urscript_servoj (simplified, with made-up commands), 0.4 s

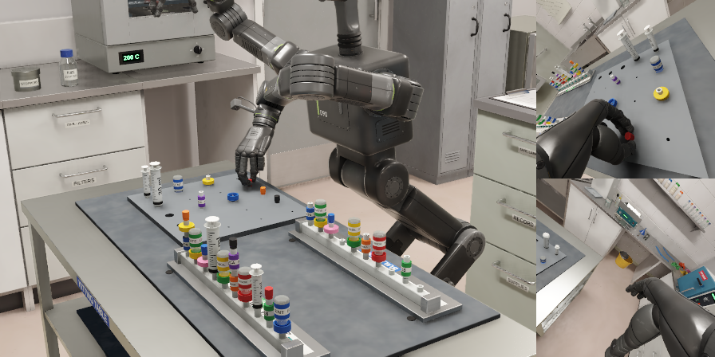R joints 148 65 -77 89 -84 115 -154, 370 -396 1272, 0 0 -100, 100 0 0, 96, tips 15 -12 123, 21 106 124, 4 106 125, -13 107 122, -28 104 102. L joints 117 15 -108 126 75 -97 139, 388 50 891, -1 0 -100, -87 -50 0, 14, tips 15 -30 124, 24 -57 126, 6 -60 126, -10 -40 66, -21 -39 60. Torso joints 213. Base. Camera 1241 1654 1534, -46 -82 -33, -87 50 -2
right: servoj([2.5763, 1.1324, -1.3472, 1.5549, -1.4682, 2.0107, -2.6847])
right: rq_move(0)
right: set_thumb([0.015, -0.012, 0.123])
right: set_index([0.021, 0.106, 0.124])
right: set_middle([0.004, 0.106, 0.125])
right: set_ring([-0.013, 0.107, 0.122])
right: set_little([-0.028, 0.104, 0.102])
left: servoj([2.0405, 0.2638, -1.8803, 2.1945, 1.3013, -1.6884, 2.4281])
left: rq_move(218)
left: set_thumb([0.015, -0.030, 0.124])
left: set_index([0.024, -0.057, 0.126])
left: set_middle([0.006, -0.060, 0.126])
left: set_ring([-0.010, -0.040, 0.066])
left: set_little([-0.021, -0.039, 0.060])
set_torso([0.213])
set_base([0.000, 0.000, 0.0000])

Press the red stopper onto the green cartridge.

left: rq_move(255)
left: set_index([0.023, -0.054, 0.126])
left: set_middle([0.006, -0.052, 0.125])
set_base([0.000, 0.000, 0.0001])
